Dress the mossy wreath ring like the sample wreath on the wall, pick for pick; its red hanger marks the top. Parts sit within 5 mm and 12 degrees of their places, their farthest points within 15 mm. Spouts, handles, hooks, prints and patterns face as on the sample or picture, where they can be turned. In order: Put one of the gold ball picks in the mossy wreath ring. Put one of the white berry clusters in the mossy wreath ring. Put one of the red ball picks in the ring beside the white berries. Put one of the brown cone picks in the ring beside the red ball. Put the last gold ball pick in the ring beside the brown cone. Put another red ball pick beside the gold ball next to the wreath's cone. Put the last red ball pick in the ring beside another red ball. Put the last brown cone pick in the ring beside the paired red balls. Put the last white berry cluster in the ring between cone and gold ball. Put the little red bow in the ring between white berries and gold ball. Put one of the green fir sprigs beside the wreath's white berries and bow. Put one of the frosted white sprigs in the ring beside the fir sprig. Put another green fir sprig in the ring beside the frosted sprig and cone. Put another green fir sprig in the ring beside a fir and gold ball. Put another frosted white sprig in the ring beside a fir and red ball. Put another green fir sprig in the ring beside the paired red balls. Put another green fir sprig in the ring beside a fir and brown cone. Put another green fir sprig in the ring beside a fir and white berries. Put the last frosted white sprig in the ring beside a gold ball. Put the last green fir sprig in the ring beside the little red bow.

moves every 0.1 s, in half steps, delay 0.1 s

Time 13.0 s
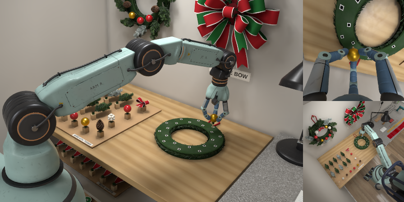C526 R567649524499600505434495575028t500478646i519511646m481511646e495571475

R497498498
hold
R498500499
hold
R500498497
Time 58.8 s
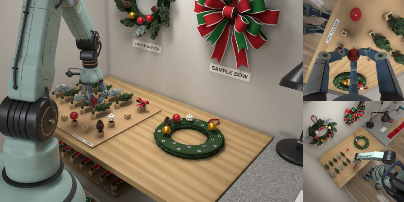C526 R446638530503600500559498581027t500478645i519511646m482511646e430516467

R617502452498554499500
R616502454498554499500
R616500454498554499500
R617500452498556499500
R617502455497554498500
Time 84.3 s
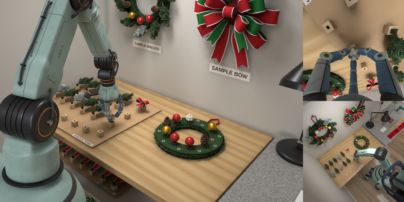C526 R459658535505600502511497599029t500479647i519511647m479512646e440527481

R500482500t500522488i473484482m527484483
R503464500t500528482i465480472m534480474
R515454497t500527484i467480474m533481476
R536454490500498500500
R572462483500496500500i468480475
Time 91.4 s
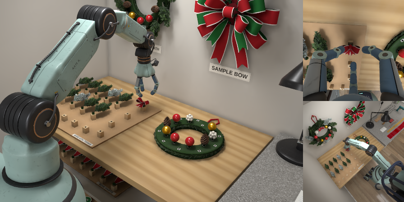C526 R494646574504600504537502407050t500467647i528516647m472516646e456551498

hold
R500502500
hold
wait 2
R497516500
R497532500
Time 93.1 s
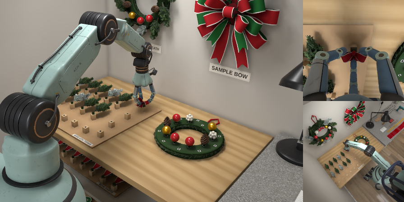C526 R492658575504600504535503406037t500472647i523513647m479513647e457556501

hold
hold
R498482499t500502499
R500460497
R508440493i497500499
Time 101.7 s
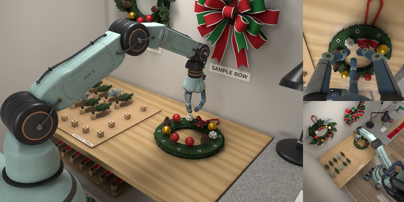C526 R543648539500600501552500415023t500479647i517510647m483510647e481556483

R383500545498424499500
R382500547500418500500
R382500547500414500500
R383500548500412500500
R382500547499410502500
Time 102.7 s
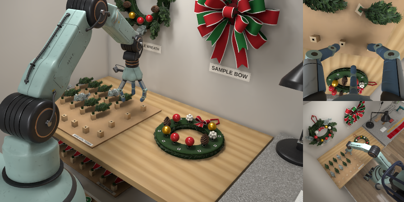C526 R478647564501600501581498559077t500454647i540524647m460523647e449540493

R384500546498406499500
R383500545500406497500
R386500545501410498500
R383500548500412500500
R382500547498412499500
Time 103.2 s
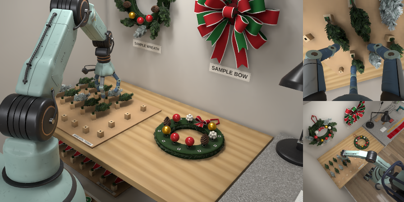C526 R446647577502600502504498600077t500454647i541524647m460523647e434542500

R383502545500418497500
R380500545500422497500
R382500547500428497500
R388502544500434500500
R407508537500448500500
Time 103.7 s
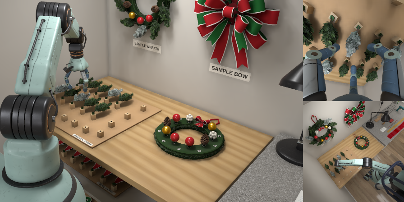C526 R413647589503600502433500574077t500454647i541524647m460523647e418551507

R432510528500464500500
R462508516500480500500
R488506506
R497504500
R500502500502500501500
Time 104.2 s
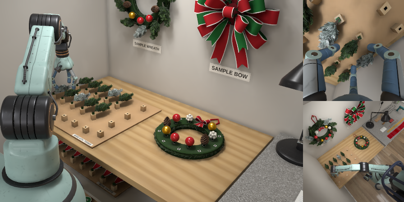C526 R397649596502600502414501551077t500454647i541524647m460523647e409561512

hold
hold
hold
R503512502
R503524505t500505500i496497500m504497500
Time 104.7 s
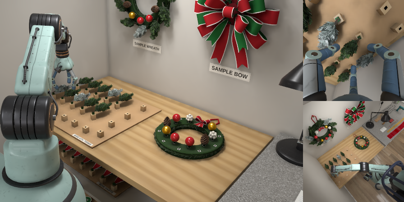C526 R397650596502600503414500551077t500454647i541524647m460523647e410561512

R503530505
R503532502t500505500i496497500m504498500
R503526502500498500500t500505500i495497500m505498500
R502518501t500506500i495498500m505498500
R500510500t500506500i495498500m505497500
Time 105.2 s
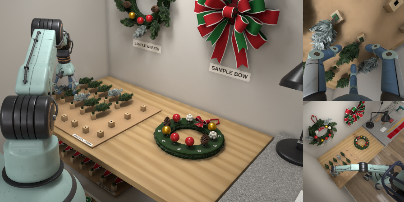C526 R398657597502600503414500550066t500460647i536520647m464521647e410565514

R500506500t500504499i495497499m504496499
Rt500512497i487491496m514490496
Rt500519493i478486491m523485491
Rt500521493i477485490m525484490
Rt500521493i480485492m522484491
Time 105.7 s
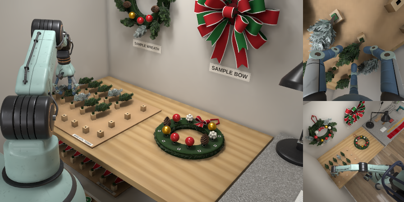C526 R397658597502600503414500550059t500462647i530519646m468520646e410566514

Ri488485495m512483494
Ri494484496m507482495
R502498501i495483496m505481495
R502482501
R503462500i496483495m504481495
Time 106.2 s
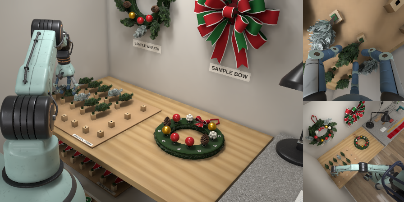C526 R397658597502600503414500550050t500460647i522518644m478520644e410566514

R514446496
R529436492501502498500i497483496m504481496
R563440481i498484497m503481496
R595452470498504499500i499484497
R614468465498506499500
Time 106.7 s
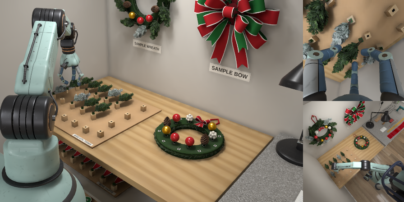C526 R408643594502600504414500552050t500458647i522517644m477518644e414556510

R618482466498508499500i501483497m501481496
R621490466498508499500
R623496464497508498500
R621498463497508498500
R620500465500508497500
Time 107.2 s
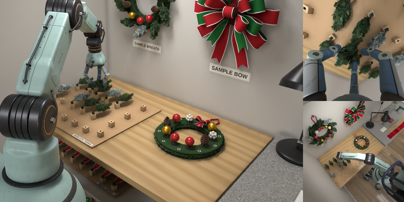C526 R441639584503600502418501558050t500457647i523516644m476517644e429545502

R623500464500508497500
R623500464498508496500
R623500464498510496500
R623500464500510497500
R620500465500508497500
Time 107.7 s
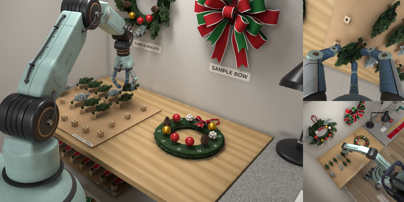C526 R475639574505600501423503564050t500457647i523516644m476517644e444543497

R623500464500508497500
R620500465500508497500
R623502464498508496500
R623506464498508496500
R623510464500508497500
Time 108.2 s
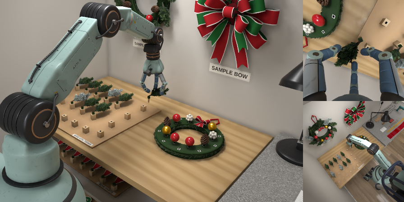C526 R509639564507600500429505570050t500457647i523516644m476517644e460548494

R620520465500506497500
R610532467498506499500
R581542478
R548546487501502498500t500526492i502484498
R519532495
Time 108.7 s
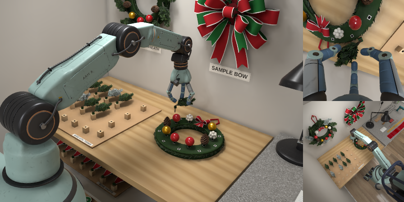C526 R537648556507600499432506573050t500457647i523515644m476517644e476563493

R504516498
hold
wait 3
Ri501485497m500483497
hold
hold
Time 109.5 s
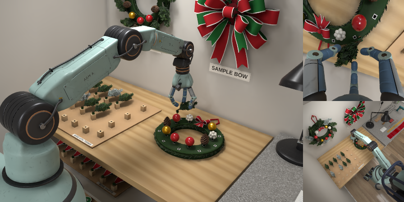C526 R538651556508600499433506574050t500457647i523515645m477516644e477566493

R507502501
R513504500
R517506501
R517506501
R514508501
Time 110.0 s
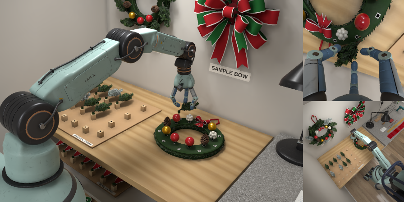C526 R540652556508600499432506574050t500457647i523515645m477517644e479569493

R510512500
R506514502
R502514504501500498500
R499514502502500494500
R498510499503500492500
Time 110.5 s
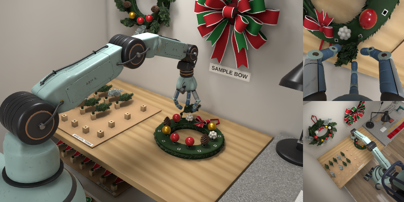C526 R543655556508600500433506574050t500457647i523515645m477517645e480573494

R498510499505500494500
R500512500505500494500
hold
hold
hold
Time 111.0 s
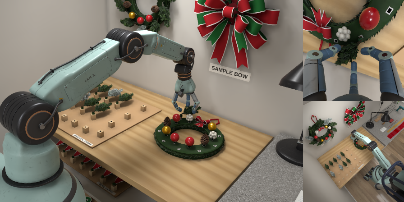C526 R543657556513599503433507574052t500457647i525515644m475516645e479568493

hold
R502500501500500503500t500521495i496493498m506491497
R504498501499500504500t500507499i499496499m501496499
R506494499498500509500t500499500i501501500m499500500
R508488499497500510500t500496500i503501500m496500500
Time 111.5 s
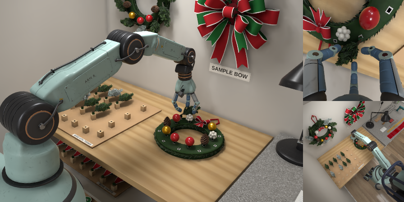C526 R543657556512599502433506574053t500457647i526516645m475518645e479569493

R507480501497500510500t500495500i504502500m494501500
R504476498498500509500
R500474497498500509500t500498500m497501500
R498474496498500509500t500507500i497498501m503497501
R493482492t500512500i492495501m508494501
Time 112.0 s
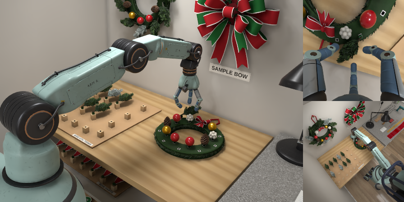C526 R544652556502600500433501574063t500451647i530518645m469519645e483577493

R489492489t500512500
R484494485t500512500i491494501m510494501
R481498482t500513499i491494500m510494500
R481502482t500513500i490494500m511494500
R485504483t500512500i490495500m510495500
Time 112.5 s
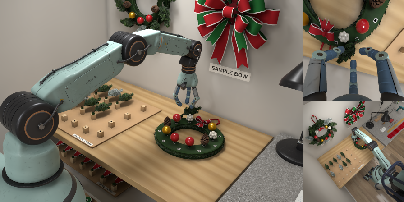C526 R540649553500600500433500574036t500468647i520511647m480511647e481568491

R487504487t500512500i496498500m505497500
R492504491t500505500i495497500m505497500
R494508495t500505500i495497500m505497500
R498508499t500505500m505497500
R500512500i495497500m506497500
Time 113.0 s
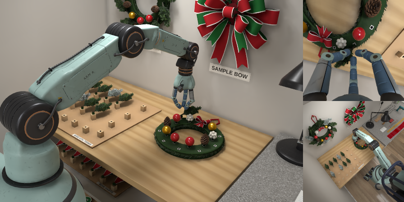C526 R537650549500600500433500574012t500482647i511506647m490506647e479562489

R500516500t500505500i495497500m505497500
R498518499t500505500
R498520499t500505500i496498499m503499499
R500524497t500505500
R500526497t500506500
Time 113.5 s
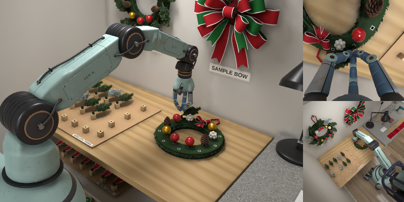C526 R537654549500600500433500574000t500490647i507503648m494503648e479563490

R500524497t500503498i494497497m506497497
R498522499t500504497i493496496m508496496
R498522499t500514491i481489486m520489486
Rt500524484i469483474m531483474
Rt500529480i464480466m536481466
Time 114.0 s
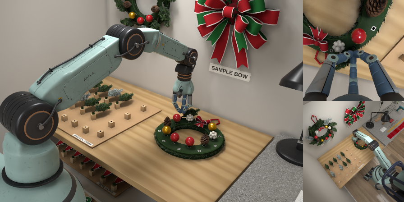C526 R537656549501600501433500574000t500492647i506502647m494502647e480564490

Rt500528480
R501510498
R501500498
R500488500
R497472500
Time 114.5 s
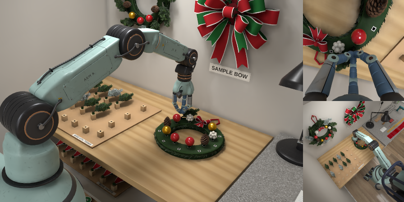C526 R537656549500600500433500574000t500493646i505502646m495502646e480564490

R491462505m535481466
R468468518500498500500
R442478535500494500500t500524483i469482471m532483471
R416488551500492500500t500510491i483490484m518490484
R399494563500490500500t500481500i513507499m487507499
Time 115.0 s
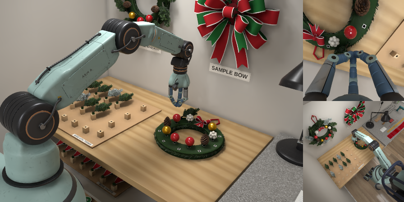C526 R530649553500600500431500572000t500493646i505502647m495502647e475559491

R392498565499490502500t500466501i534519501m466520501
R395500562499490502500t500462502m467520502
R394502564502488501500i529517501m471517501
R392502565502486501500
R395500565500488500500m494504499
